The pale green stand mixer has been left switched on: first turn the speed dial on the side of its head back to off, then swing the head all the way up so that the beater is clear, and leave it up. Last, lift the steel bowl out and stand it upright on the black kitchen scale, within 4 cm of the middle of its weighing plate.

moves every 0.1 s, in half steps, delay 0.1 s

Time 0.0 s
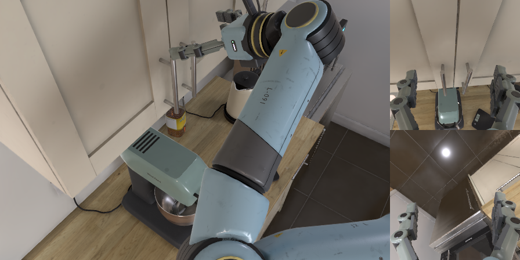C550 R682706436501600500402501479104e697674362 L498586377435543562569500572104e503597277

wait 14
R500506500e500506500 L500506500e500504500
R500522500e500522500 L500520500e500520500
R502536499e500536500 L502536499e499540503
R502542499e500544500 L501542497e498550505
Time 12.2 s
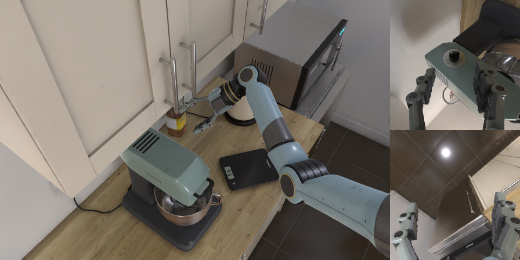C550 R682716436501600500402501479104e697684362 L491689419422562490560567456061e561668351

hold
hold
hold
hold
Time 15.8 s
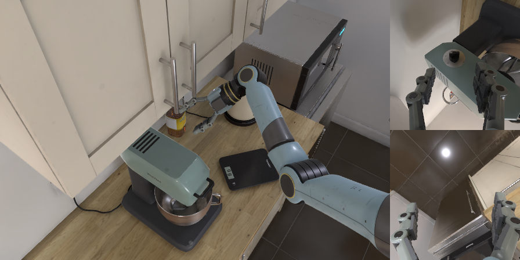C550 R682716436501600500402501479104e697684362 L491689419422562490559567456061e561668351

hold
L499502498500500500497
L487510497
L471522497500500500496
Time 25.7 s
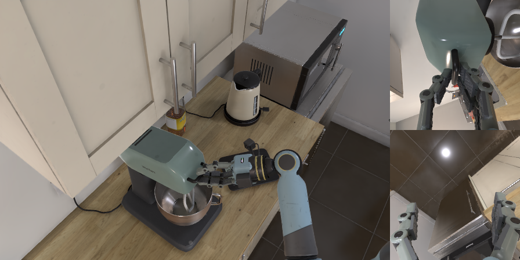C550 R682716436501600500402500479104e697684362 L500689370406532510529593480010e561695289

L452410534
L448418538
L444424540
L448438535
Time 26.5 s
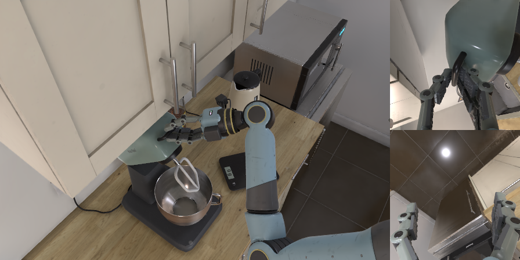C550 R682716436501600500402501479104e697684362 L479660385406532510530594481009e539681309

L482482509
L491488505
hold
hold
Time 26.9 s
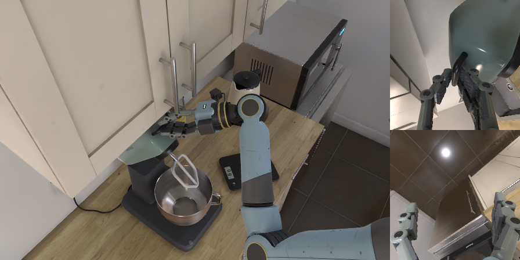C550 R682716436501600500402501479104e697684362 L476658388406532510530594481009e537679313

hold
L498498496500502504518
hold
hold
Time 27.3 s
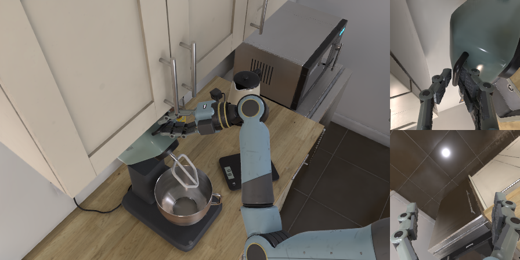C550 R682716436501600499402500479104e697684362 L476657388405531511528594481016e537679312

hold
hold
hold
hold
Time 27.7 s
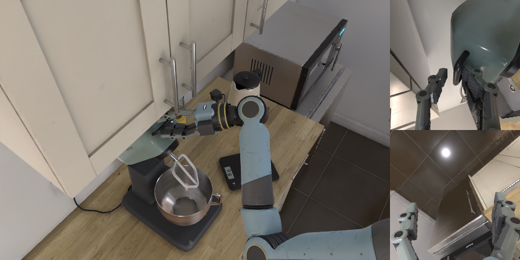C550 R682716436501600500402501479104e697684362 L476657387405530511527594481025e537679311

hold
hold
L521500498
L543496496
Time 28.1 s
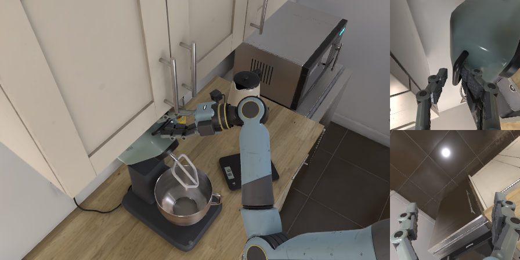C550 R682716436501600500402501479104e697684362 L476657387405530511527594480025e537679311

L559496492504506500500
L569506489511514499504
L571528484519528497500
L570548482527540495506
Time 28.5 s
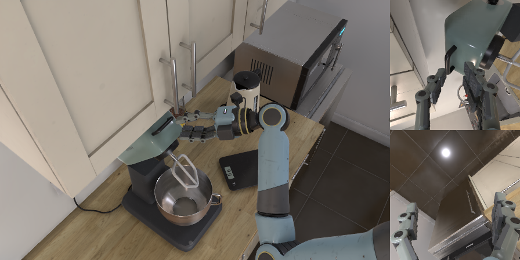C550 R682716436501600499402500479104e697684362 L490659386407530520527595484032e543684309

L568566479528544493500
L565576478526546489500
L557584480521544485500
L548590480516542483505
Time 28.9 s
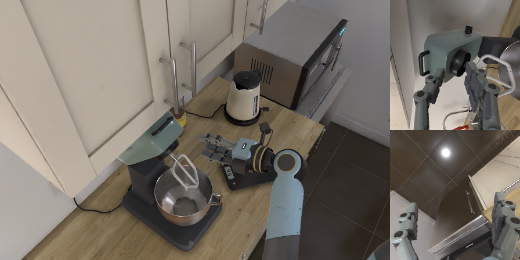C550 R682716436501600499402500479104e697684362 L504673382421527554528596493035e539683279

L537592481510542479500
L529594483504542473500
L523596484500542469500
L519594484493542465504
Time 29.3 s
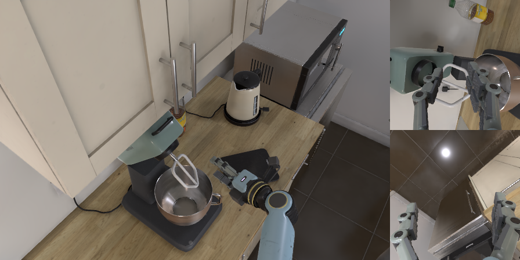C550 R682716436501600500402500479104e697684362 L512694378446534577541590489040e527665258

L514588484488540463500
L510580484485538463500
L505566484484534463500
L502554481483530466503
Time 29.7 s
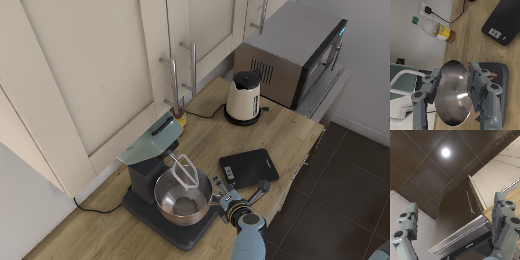C550 R682716436501600500402500479104e697684362 L515712375481550585557576468043e515644258

L497542481484526470500
L492532480486522473500
L488524477486520473500
L485516474486518473500
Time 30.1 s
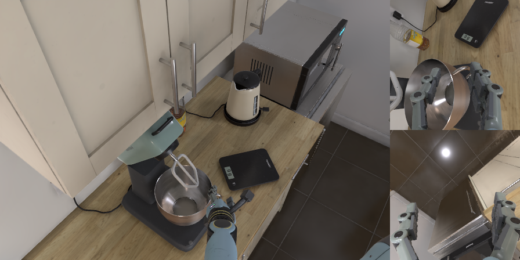C550 R682716436501600500402500479104e697684362 L514720371509560580564558450046e510637263

L478508471488518472500
L469502466488516472500
L459494465486514473500
L452488464485512472500
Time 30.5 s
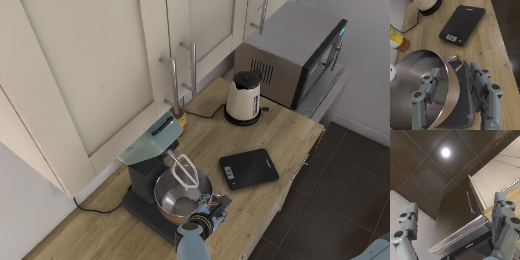C550 R682716436501600500402500479104e697684362 L508722365531563571567538437047e509634265

L450482472484508472500
L452478480481506476500
L465482489482504482500
L482490496486502487500
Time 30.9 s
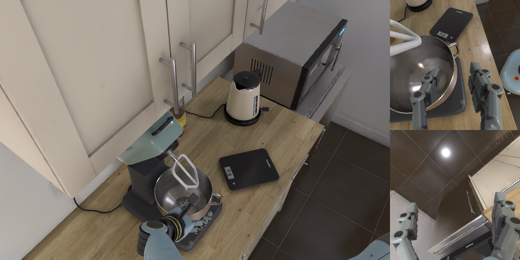C550 R682716436501600500402500479104e697684362 L497717359547564561569516429046e509639268

L496496500494502492500
L500500500
hold
hold
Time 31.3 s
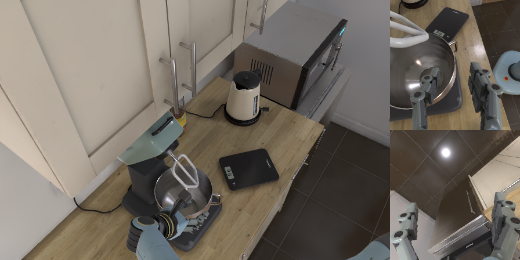C550 R682716436501600500402501479104e697684362 L495717358551564558569510428046e510644270

L504514507498500501496
L510530515498500501489
L515544524
L515550526500500500494
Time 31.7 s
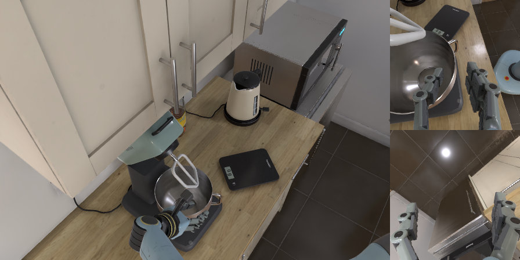C550 R682716436501600500402501479104e697684362 L496721360551564557569509428035e512649271

L516546523
L515536517
L513528512
L508522507
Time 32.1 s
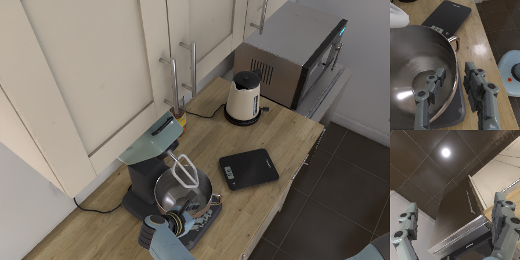C550 R682716436501600500402501479104e697684362 L499731365551564557569509428031e518662277

L504512503
L503504501500500500497
hold
L500498500501500502470
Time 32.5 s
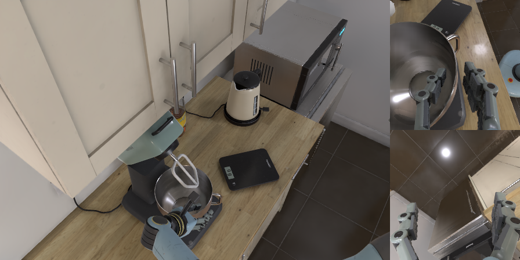C550 R682716436501600500402501479104e697684362 L500733366551564557569509428028e520665279

hold
L499498498500500500500
hold
hold
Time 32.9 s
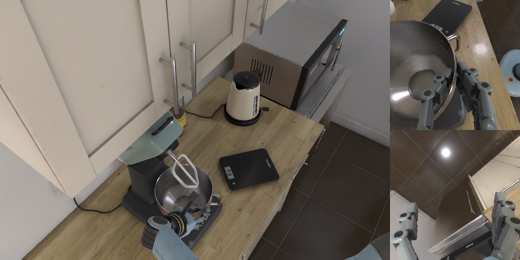C550 R682716436501600500402501479104e697684362 L500733365551564557569509428005e520665278

L501496502
hold
hold
hold
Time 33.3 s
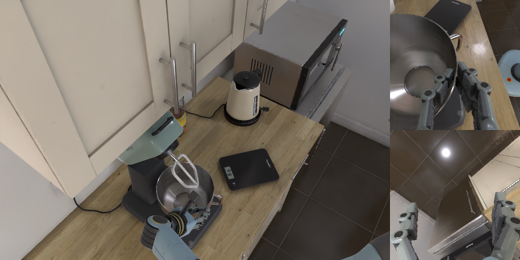C550 R682716436501600500402501479104e697684362 L500733366551565556569508428003e520665279

L500496500
hold
L500494500
L502492499
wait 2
L500496500
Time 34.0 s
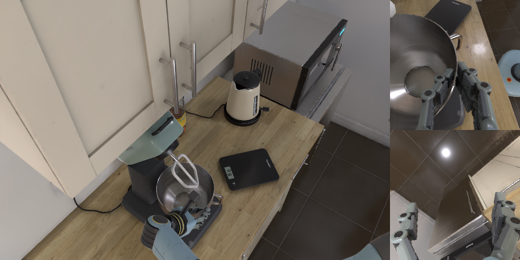C550 R682716436501600500402501479104e697684362 L500733366551565556569508428003e520664278

hold
L500490500
L500478500
L499470498
L498470496
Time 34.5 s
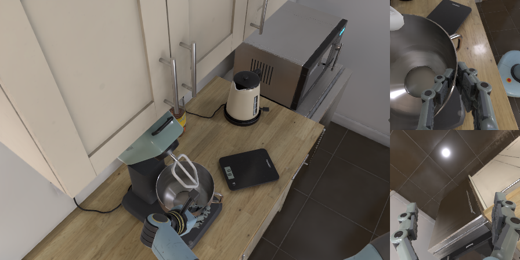C550 R682716436501600500402501479104e697684362 L500730366551565556569508428003e519663277

L499476498
hold
hold
L500496500505500502500
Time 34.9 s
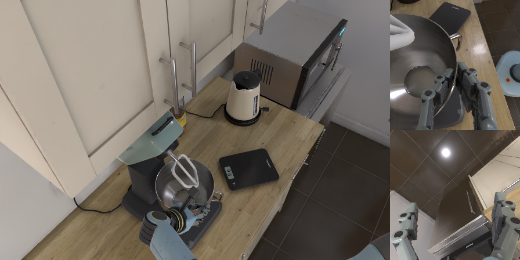C550 R682716436501600500402501479104e697684362 L500727365551565556569508428003e517660275

hold
L500496500
L500496500504500503500
L503498501
L518498509
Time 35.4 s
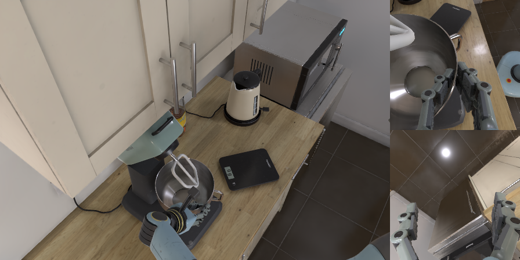C550 R682716436501600500402501479104e697684362 L500727366551564557569509428003e517660275

L539500518
L562500529
L579500536503500501500
L587498543501500502500
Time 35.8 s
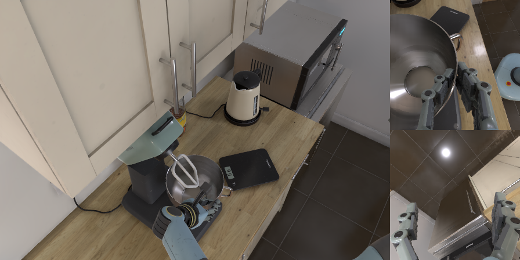C550 R682716436501600500402501479104e697684362 L508728369551565557569509428003e519661274

L590496548500502500500
L589494555
L586494562503500501500
L583492565503500501500
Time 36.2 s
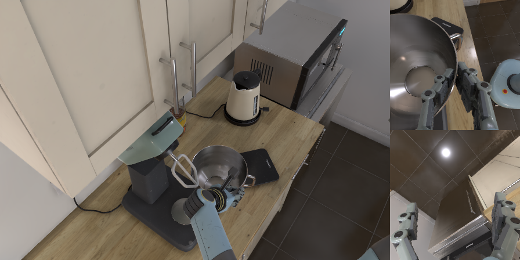C550 R682716436501600500402501479104e697684362 L530729382551566554569506428003e525671276

L579492567502502499500
L576494569
L576494569503500501500
L576496569501500502500
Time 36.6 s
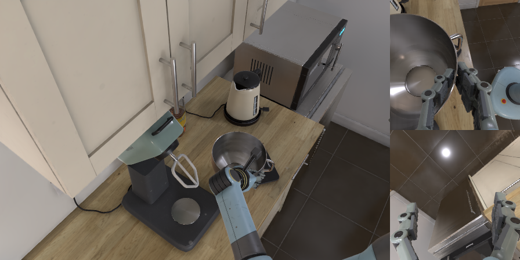C550 R682716436501600500402501479104e697684362 L547729397552567553568504427003e538683288

L572502566501500502500
L560510552503500501500
L543516536503498501500
L519522515
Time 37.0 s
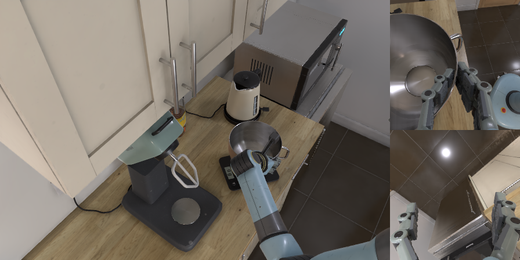C550 R682716436501600500402501479104e697684362 L560730409552568551568502427003e553691302

L504524503
L498516496
L498502496503500501500
hold
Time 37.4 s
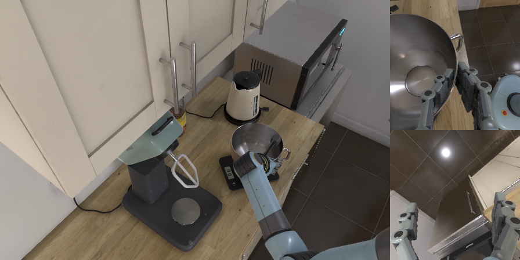C550 R682716436501600500402501479104e697684362 L563736411552568552569502428003e557692305

hold
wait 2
L499498498
hold
hold
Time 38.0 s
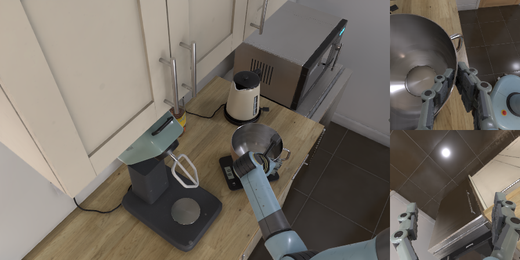C550 R682716436501600500402501479104e697684362 L563736411552568551569502428003e557692305

hold
L499504498502500504500
L499512498
L499512498502500504500
L499508498
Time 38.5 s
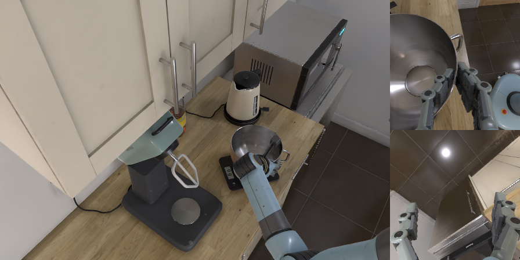C550 R682716436501600500402501479104e697684362 L563738411552569551569502428003e557692306

L500502500
hold
hold
L502502499497500499520
